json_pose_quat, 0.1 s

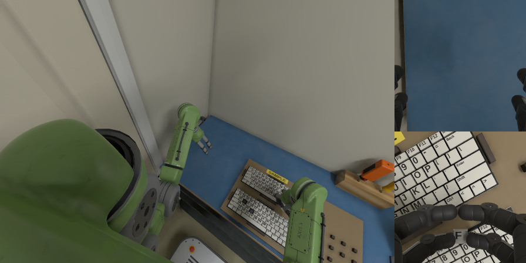R 484 -164 58, 20 -11 -97, -47 -88 0, 0, tips 18 -10 129, 18 6 128, -18 14 131, -18 -14 131. L 489 332 134, 21 0 -98, 0 -100 0, 126, tips 18 74 147, 18 -74 147, -18 -74 147, -18 74 147. Base. Camera 96 46 787, 53 38 -75, 58 -81 0
{"right": {"position": [0.484, -0.164, 0.058], "rotation": [0.030, 0.963, -0.242, 0.114], "gripper": 0.000, "thumb": [0.018, -0.010, 0.129], "index": [0.018, 0.006, 0.128], "middle": [-0.018, 0.014, 0.131], "ring": [-0.018, -0.014, 0.131]}, "left": {"position": [0.489, 0.332, 0.134], "rotation": [0.000, -0.995, 0.000, -0.103], "gripper": 0.126, "thumb": [0.018, 0.074, 0.147], "index": [0.018, -0.074, 0.147], "middle": [-0.018, -0.074, 0.147], "ring": [-0.018, 0.074, 0.147]}, "base": [0.000, 0.000, 0.000]}

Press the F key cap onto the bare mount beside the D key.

{"right": {"position": [0.449, -0.107, 0.052], "rotation": [0.013, 0.985, -0.127, 0.113], "thumb": [0.018, -0.008, 0.127], "index": [0.018, 0.001, 0.125], "middle": [-0.018, 0.002, 0.124], "ring": [-0.018, -0.002, 0.124]}, "left": {"rotation": [0.000, -0.995, 0.000, -0.104]}}
